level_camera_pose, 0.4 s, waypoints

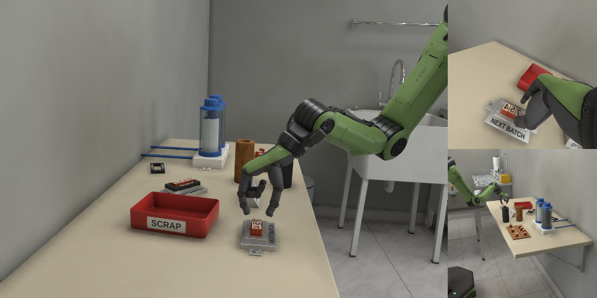R 82 315 752, -2 98 -19, -100 -1 9, 18, tips 15 24 124, 15 70 125, 7 44 74, -10 41 66. Base. Camera 376, 1 24 97, 100 -4 0
R521579438498598481400499509018t500500500i500500500m500500500r500500500 B500500500

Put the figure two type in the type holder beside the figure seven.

R526548436477596486405475483018r500500499
